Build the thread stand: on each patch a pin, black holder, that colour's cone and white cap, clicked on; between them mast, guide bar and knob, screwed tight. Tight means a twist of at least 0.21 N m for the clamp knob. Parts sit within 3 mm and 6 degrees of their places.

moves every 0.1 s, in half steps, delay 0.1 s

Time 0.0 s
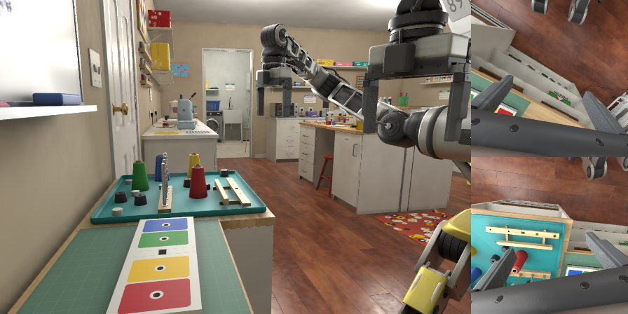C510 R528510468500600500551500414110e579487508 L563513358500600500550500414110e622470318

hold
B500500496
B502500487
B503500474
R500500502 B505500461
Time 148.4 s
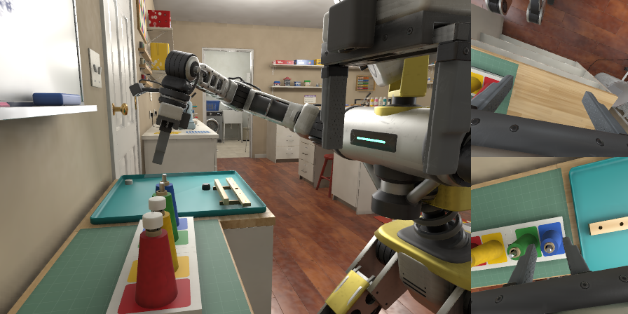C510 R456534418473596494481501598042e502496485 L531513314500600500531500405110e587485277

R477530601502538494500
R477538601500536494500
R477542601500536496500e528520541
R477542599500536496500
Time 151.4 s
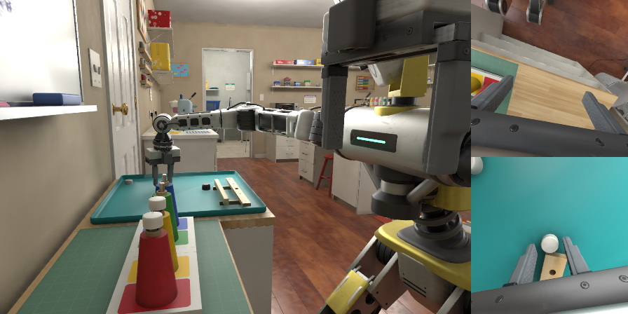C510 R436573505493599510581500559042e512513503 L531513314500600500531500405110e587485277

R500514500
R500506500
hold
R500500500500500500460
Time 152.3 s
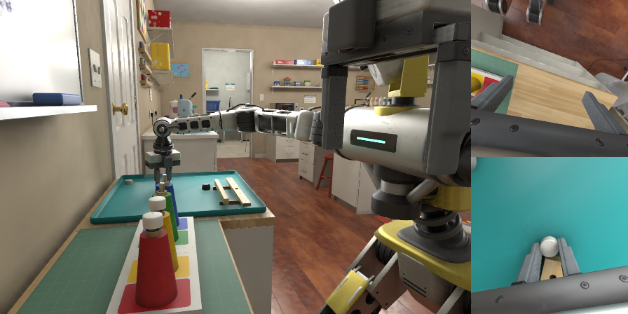C510 R436575505493599510581500559027e512514502 L531513314500600500531500405110e587485277

R502440492
R510430462500496500500
R517434433500494500500
R522444411500492498500
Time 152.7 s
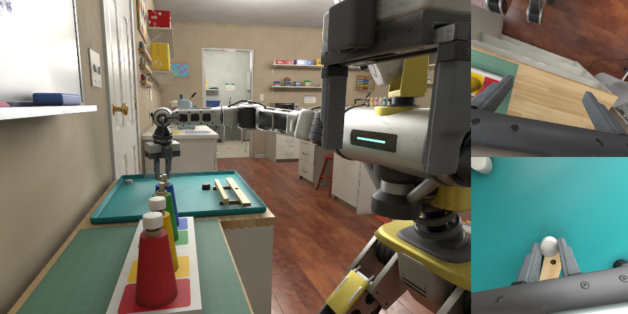C510 R437565502492599510580500560027e513511503 L531513314500600500531500405110e587485277

R525454403500492498500
R523458399500492500500
R523460401498492500500
R525460401498492498500e485474479
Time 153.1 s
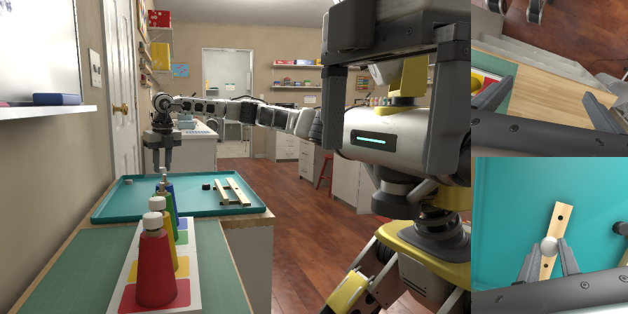C510 R442554482492599510577500564027e513508503 L531513314500600500531500405110e587485277

R525460399500492498500
R525458399500492500500
R525460401498492500500
R525458401498492500500
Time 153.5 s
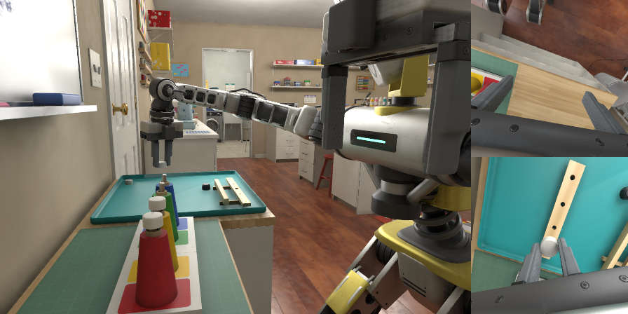C510 R447545460491599509572500569027e509503497 L531513314500600500531500405110e587485277

R523458401500492500500
R523458401500492500500
R525460401500492500500
R525462399500490498500e477468437
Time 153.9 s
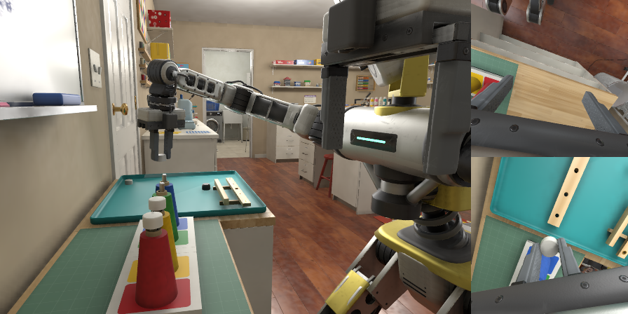C510 R453536438491599509568500573027e503497487 L531513314500600500531500405110e587485277

R525468397498490498500e479466431
R525480395498492500500
R527494395500492500500
R525512397500492500500
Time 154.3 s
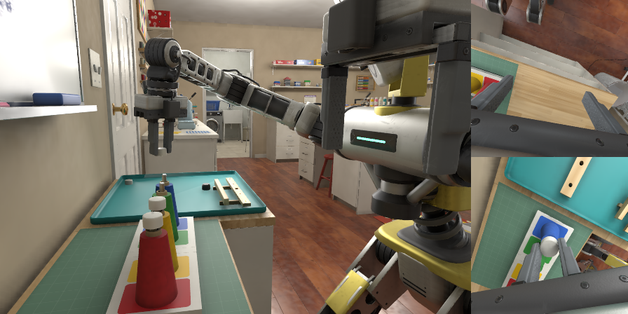C510 R458529416491599508563500578027e499491473 L531513314500600500531500405110e587485277

R523526405498492500500
R515540439
R507548474
R500532496500498500500
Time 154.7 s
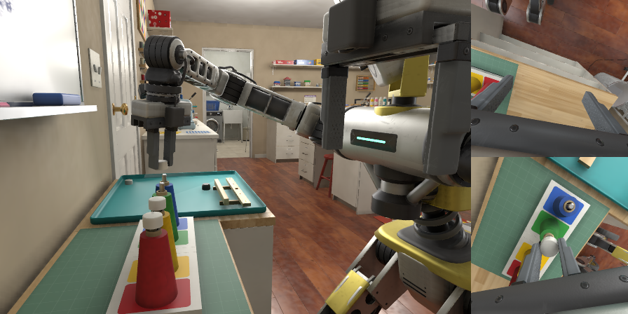C510 R463534397491599507559500581027e495491459 L531513313500600500531500405110e587485277

hold
R500500500
hold
R500502502
R500510500500500502500
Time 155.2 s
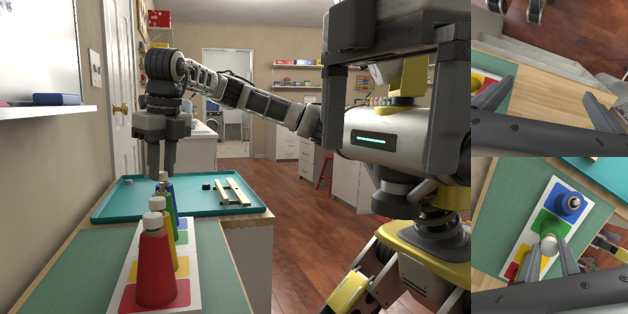C510 R463538396490599507558500581027e494493459 L531513314500600500531500405110e587485277

R502520500
R502526500
R500528500
R498530500
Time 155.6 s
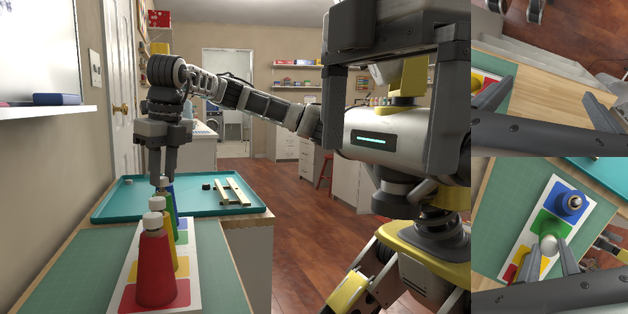C510 R463542396490599507558500581027e494494460 L531513314500600500531500405110e587485277

R500534500
R500536500
hold
hold
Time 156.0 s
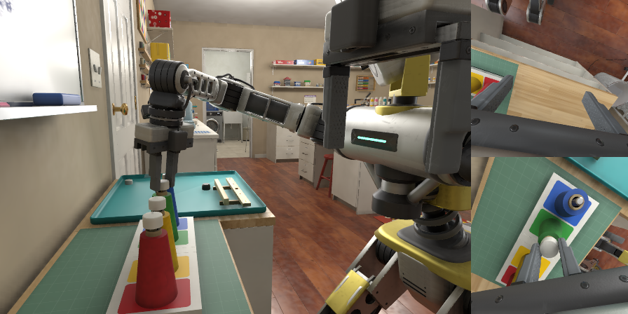C510 R464544396488599507558501581028e494495460 L531513314500600500531500405110e587485277

hold
R498514502
R498502502500500496515
R500500500
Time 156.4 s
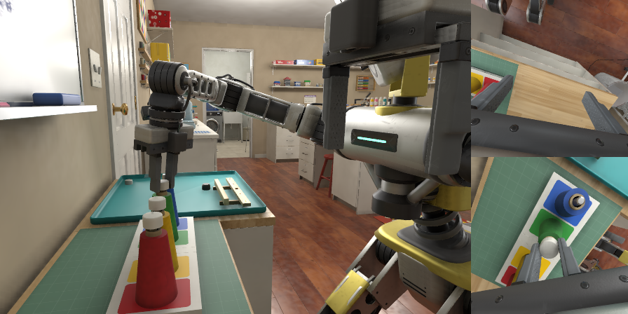C510 R463544396489599507558501581027e494495460 L531513314500600500531500405110e587485277

R500498500500500500500
hold
R500494500
R498470504
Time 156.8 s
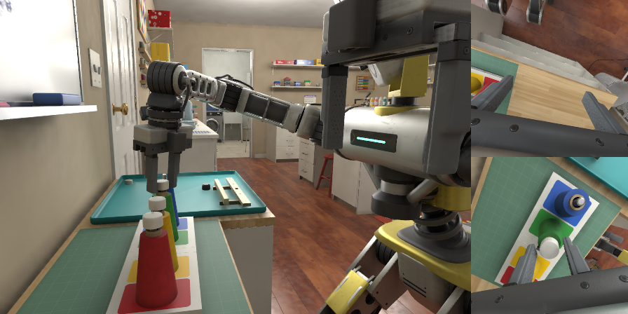C510 R463544396490599507558500581042e494495460 L531513314500600500531500405110e587485277

R493446514
R478450545504496504500
R462468576508494510500
R453488594507494512500
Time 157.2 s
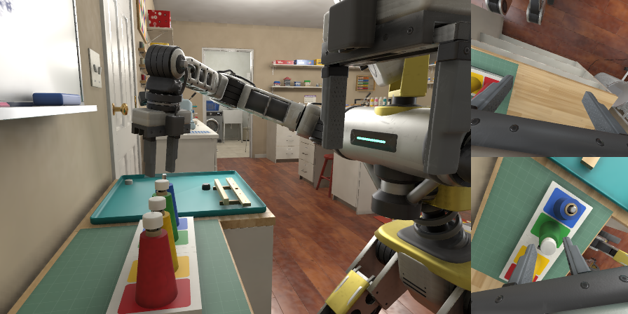C510 R461536400488599508557500582042e495492462 L531513314500600500531500405110e587485277

R451502598508494510500e517504563
R451516596508494510500e519510563
R453522594505494512500e519516561
R453528594505492512500
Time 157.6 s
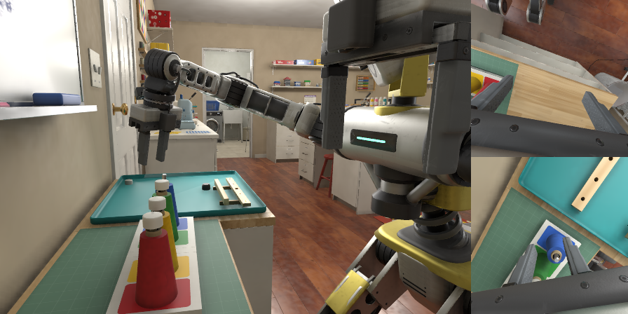C510 R451535421479597513554500584042e499493476 L531513314500600500531500405110e587485277

R453528592505494512500
R453530592508494510500
R453530592508494510500
R453528592505494512500
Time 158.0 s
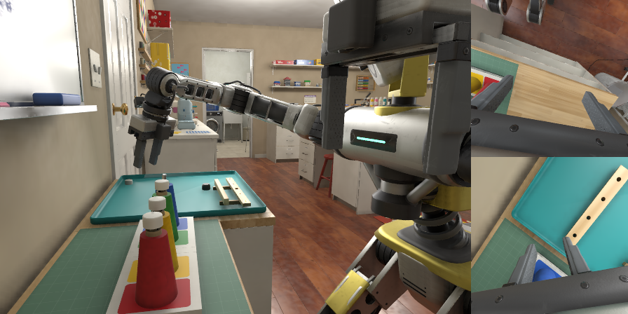C510 R441541441471594515549501587042e503498488 L531513314500600500531500405110e587485277

R453528592505494512500
R453528594505494512500
R453528592505494512500
R453528592505494512500e521516527
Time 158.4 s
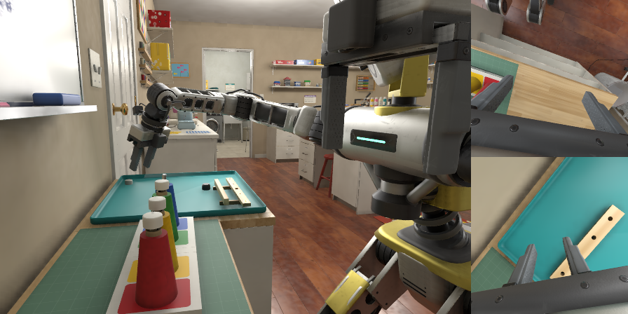C510 R430548462462591518545502589042e508504496 L531513314500600500531500405110e587485277

R453528592505494512500e519514523
R453528592505494512500e513514517
R453528592505494512500
R454526590505494512500
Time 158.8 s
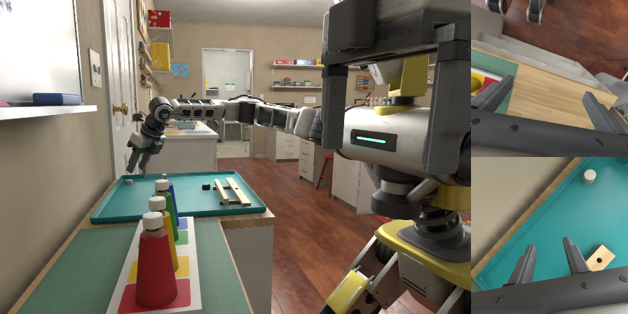C510 R420554482453586519540502591042e512508501 L531513314500600500531500405110e587485277

R453526592505494512500
R454528590505492512500
R454528590505492514500
R454526588505494514500
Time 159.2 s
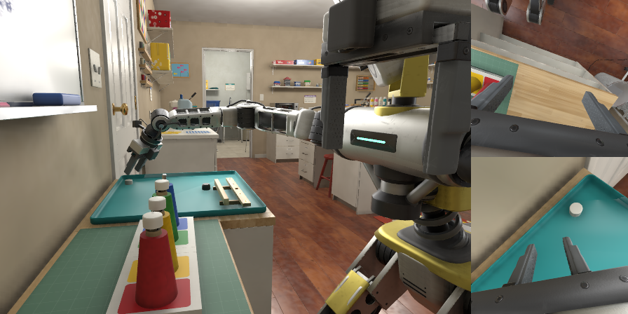C510 R410560502445581520535501594042e512512502 L531513314500600500531500405110e587485277

R454526584505494512500
R465526564506496508500
R476526541504498506500
R487516517
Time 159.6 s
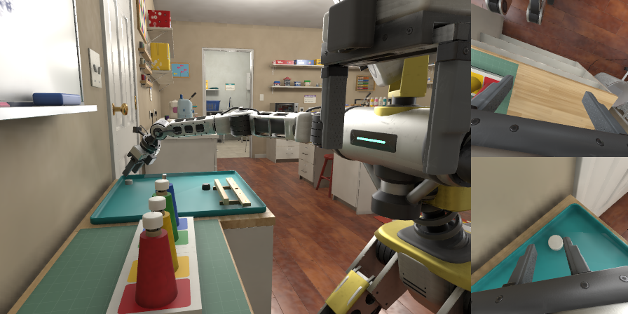C510 R401566520438575521531500595042e506518496 L531513314500600500531500405110e587485277

hold
hold
hold
R498512498
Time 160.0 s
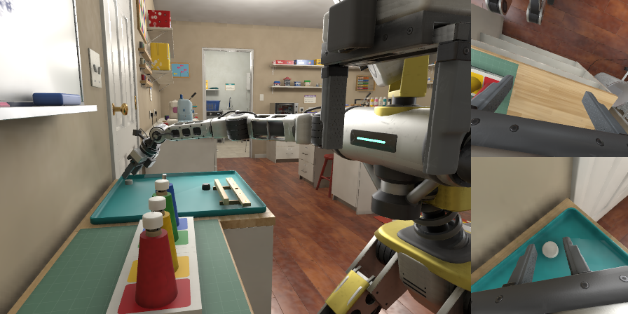C510 R400568522436574521531500595042e504520494 L531513314500600500531500405110e587485277

R498524496
R498528496
R500522498
R500514500
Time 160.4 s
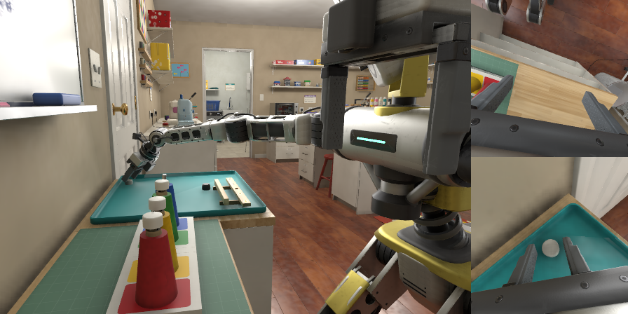C510 R399572522436574521531500595042e504522493 L531513314500600500531500405110e587485277

R500508500
hold
hold
R500500500500498500460
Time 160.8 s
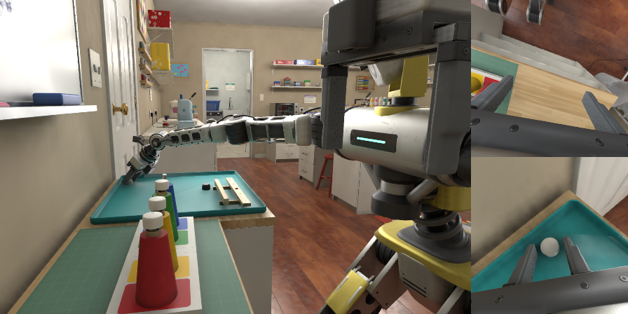C510 R399574522436574521531500595042e503523492 L531513314500600500531500405110e587485277

R500500500500500500460
R500500500500500500462
hold
R502498496
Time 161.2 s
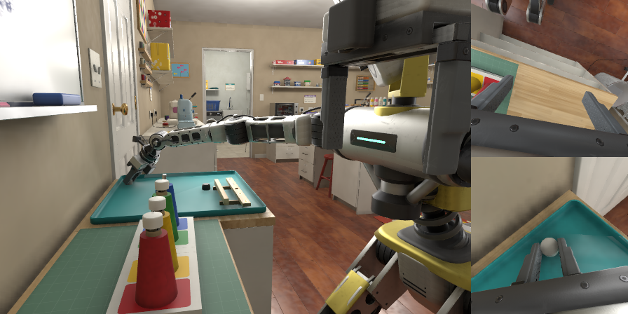C510 R399574522436574520531500595027e503523492 L531513314500600500531500405110e587485277

R511484481500498500500
R524470459500496500500
R537468438500494500500
R544470422498490500500
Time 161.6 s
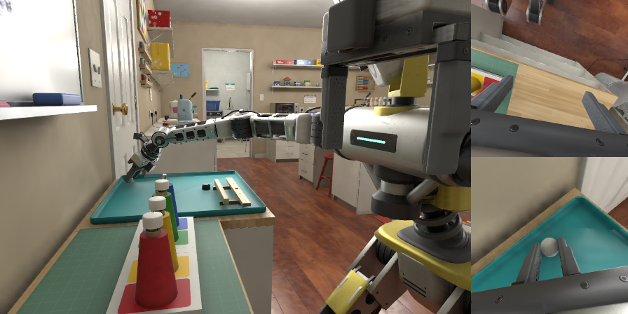C510 R403570516436574519529500596027e508519498 L531513314500600500531500405110e587485277

R548470412498490500500
R550468410500490498500e539482530
R548466410500490498500
R548466410498490500500
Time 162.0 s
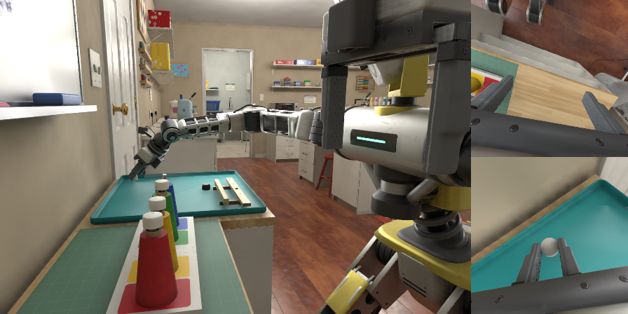C510 R413563497434574515522500598027e518515508 L531513314500600500530500405110e587485277

R551468408498490500500
R551466408500488498500
R550468410500488498500
R549468408500490500500
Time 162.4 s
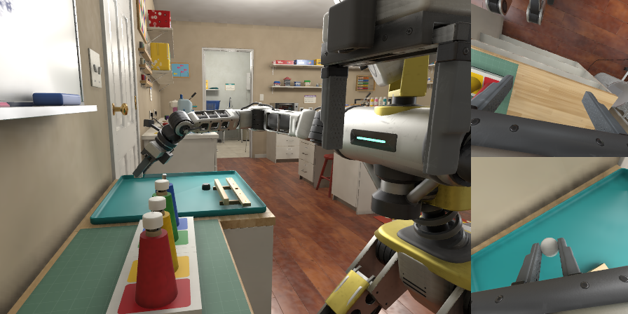C510 R424555478433574509514500599027e522514511 L531513314500600500531500405110e587485277

R549468408500490500500
R549466408500490498500e487484489
R550468410500490498500e483478485
R550468410500490500500e481476483
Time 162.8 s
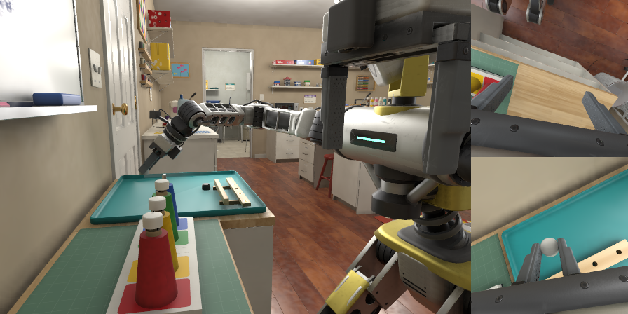C510 R435548458433574505507500600027e521512510 L531513314500600500531500405110e587485277

R550468412500490500500
R548466412500488498500
R548466410498488498500
R550468410498490500500
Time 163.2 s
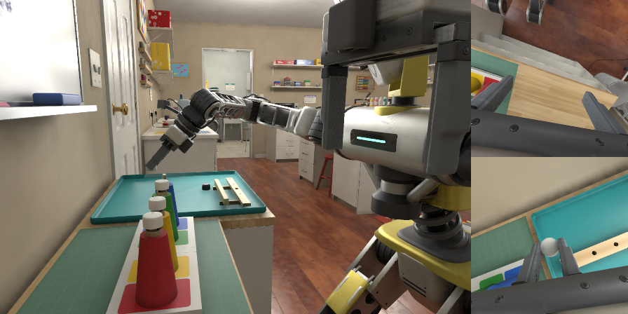C510 R446541439433574499498500600027e516507505 L531513314500600500531500405110e587485277

R550476410500490500500e464466452
R548482410500490500500e464464448
R542494426500492500500
R531504447500494500500
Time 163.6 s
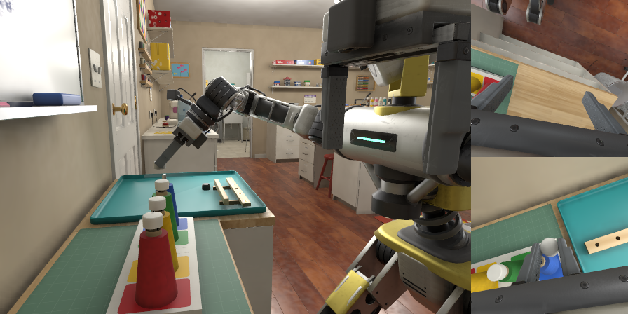C510 R457536419433574494491500600027e508500495 L531513314500600500531500405110e587485277

R515506473
hold
hold
hold
hold
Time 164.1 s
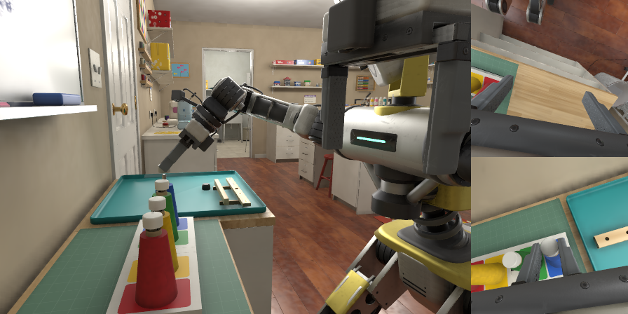C510 R460537414433574493490500599027e505498490 L531513314500600500531500405110e587485277

R500508500
R498520500
R498526500
R500528500
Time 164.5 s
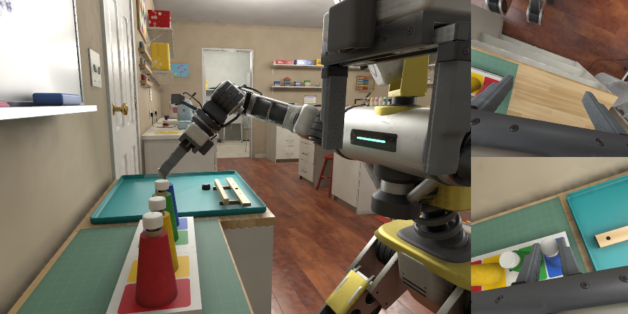C510 R460540414433574493490500599027e504499490 L531513314500600500531500405110e587485277

R500530500
R500534502
R500536502
R502534502
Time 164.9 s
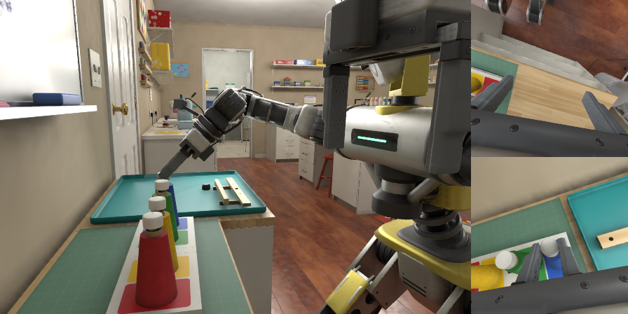C510 R460542414430571492490501599028e504501490 L531513314500600500531500405110e587485277

R502532502502500490500
hold
R500528502
R500516502
R502504500500500490515
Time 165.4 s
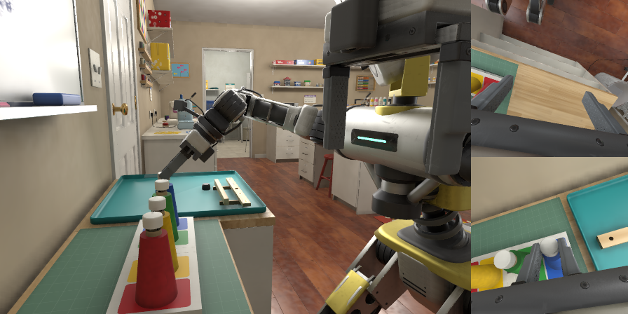C510 R460542414431572493490500599027e504501490 L531513314500600500531500405110e587485277

R500500500
R498496500500500498500
hold
R500494500
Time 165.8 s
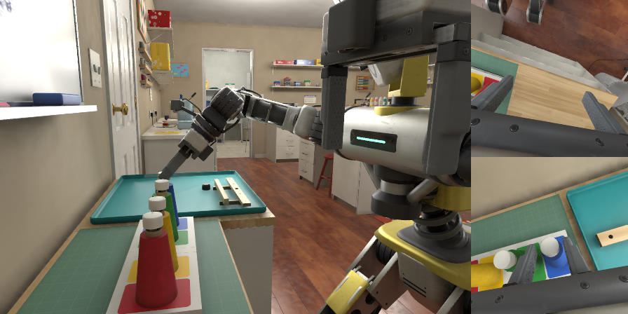C510 R460542414433574493490500599042e504501490 L531513314500600500531500405110e587485277

R502470502e506482500
R504444510500504496488e510472500
R512438539501518486500e516474509
R521448569499534474500e523476519
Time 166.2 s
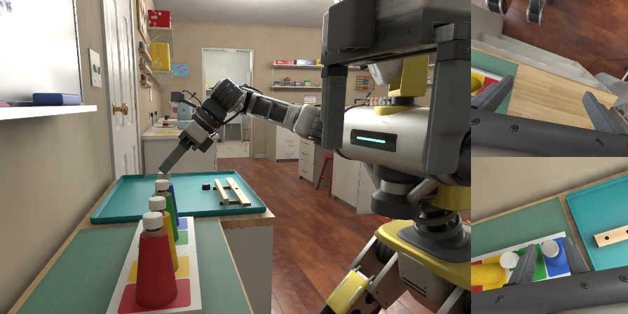C510 R460536415434575494491500600034e505498490 L531513314500600500531500405110e587485277

R530474592496544464500
R535504602492550462500
R535528604490550461500
R535542600486550461500
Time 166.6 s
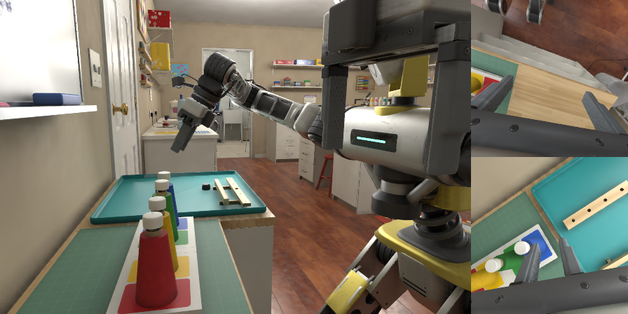C510 R466530433454589508521502598030e511496497 L531513314500600500531500405110e587485277

R535546596484550463500
R533546594484548465500
R534546592480548467500
R532544590477548469500
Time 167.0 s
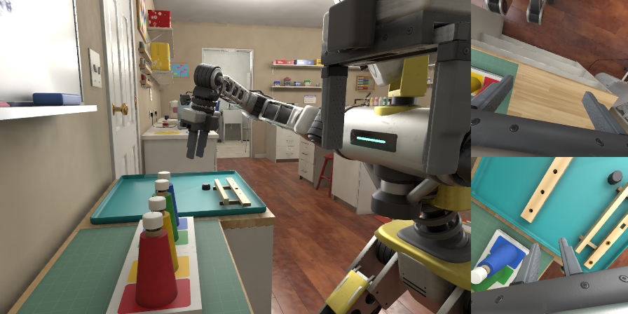C510 R474539454484598508556503583030e520505508 L531513314500600500531500405110e587485277

R532542588475548473500
R530540586471548475500
R530540586469548478500
R526540585469548482500
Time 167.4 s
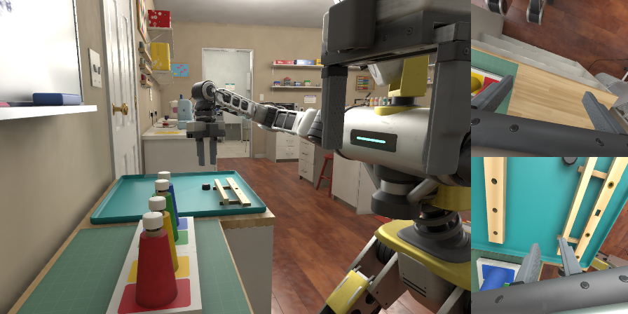C510 R480548474505599489582502557030e535516518 L531513314500600500531500405110e587485277

R524544581467546484500
R520548573469542486500e562540511
R514550551480528491500e542528506
R505546524492512498500e524510503
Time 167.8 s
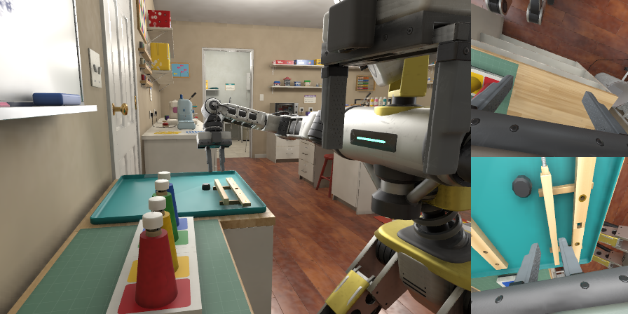C510 R486558491509592463597501525030e551524522 L531513314500600500531500405110e587485277

R504528508498504498500e508506500
R502510502e502502500
hold
hold
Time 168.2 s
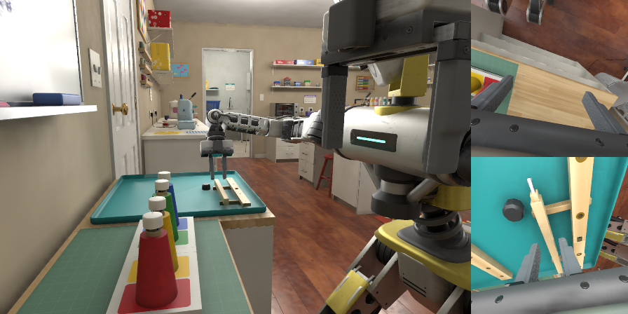C510 R487564495508590458598500519030e554526522 L531513314500600500530500405110e587485277

R498520496
R498540496
R500542498
R502534500
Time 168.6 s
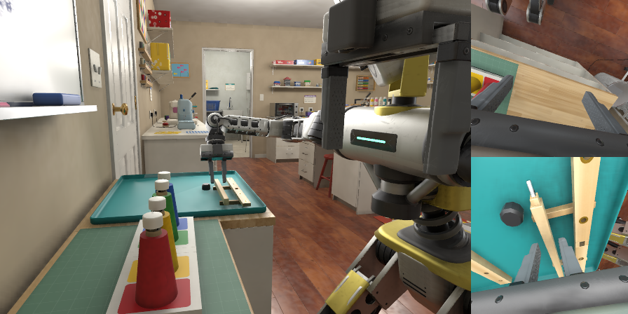C510 R487569494508591458598500519030e554525522 L531513314500600500531500405110e587485277

R502522500
R500512500
hold
hold
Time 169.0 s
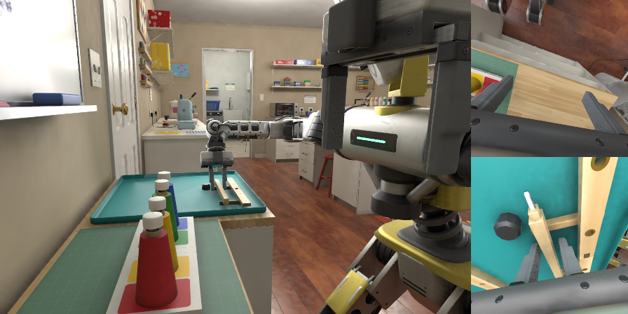C510 R487574494508590458598500519030e554525522 L531513314500600500531500405110e587485277

R500500500500500502470
hold
hold
hold
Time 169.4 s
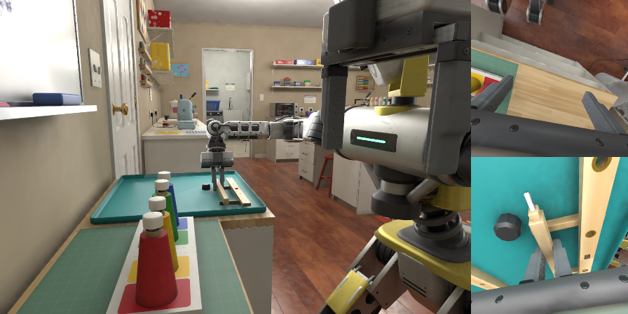C510 R487574494508591458598501519013e555526522 L531513314500600500531500405110e587485277

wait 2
R498470496502496500500
R497440488506488502500
R492432462516468509500
R487436437523446515500
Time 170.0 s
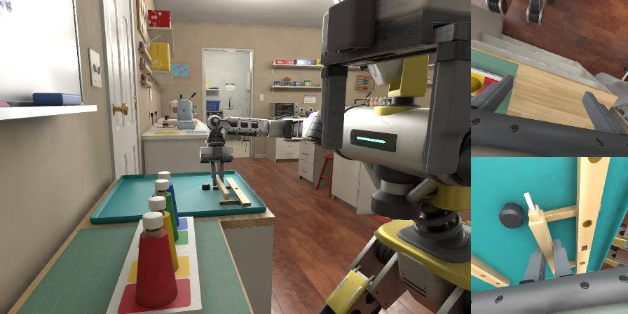C510 R486568493508591460597501523013e553525522 L531513314500600500531500405110e587485277

R484438425527434519500
R484440425527434521500
R482440423525434523500
R480438421523434525500
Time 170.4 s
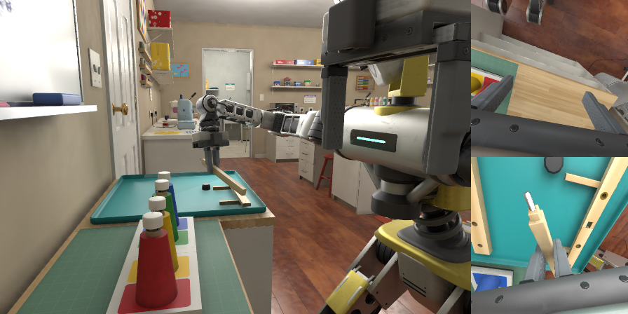C510 R483554478508598484577504564013e541519520 L531513314500600500531500405110e587485277

R478438421519434527500
R478438419515434529500e449454470
R476438417511434531500
R476436415506434534500
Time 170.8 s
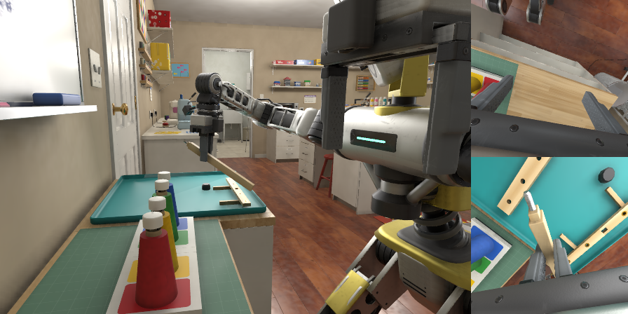C510 R479541461491600499535504593013e527510513 L531513314500600500531500405110e587485277

R476436413502434534500
R476434411498434534500
R477436407492434534500
R479436407488434531500
